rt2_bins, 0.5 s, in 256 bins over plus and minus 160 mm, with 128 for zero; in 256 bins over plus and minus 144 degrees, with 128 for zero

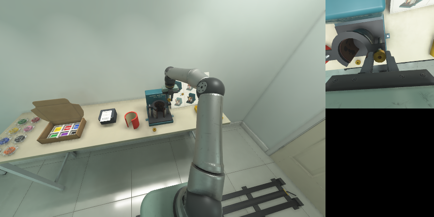R 673 -50 200, 1 0 -100, -4 -100 0, 28. Base. Head -11 43. Camera 14 134 742, 72 -14 -68, -20 -98 0

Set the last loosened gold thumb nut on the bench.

0 88 131 126 128 128 95 255 128 128 128 128 128
